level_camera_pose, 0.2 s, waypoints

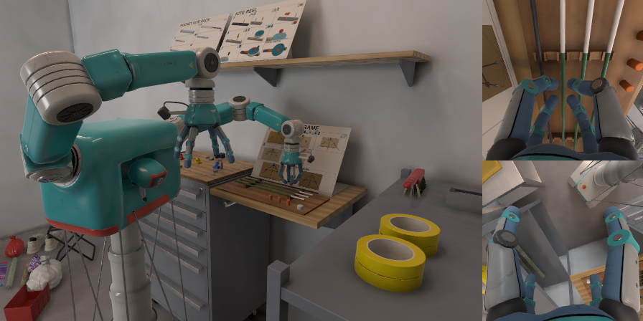R -91 162 712, 0 100 0, 35 0 94, 126, tips 0 -73 123, 72 0 123, 0 72 123, -72 0 123. L 199 371 1176, -1 100 0, 6 1 -100, 22, tips 0 18 123, 17 0 123, 0 -17 123, -18 0 123. Base. Camera 431, 0 24 97, 100 0 0
R477540428500600500535500594126t500500500i500500500m500500500r500500500 L550593544499600500506501400022t500500500i500500500m500500500r500500500 B500500500

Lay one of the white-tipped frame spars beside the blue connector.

hold
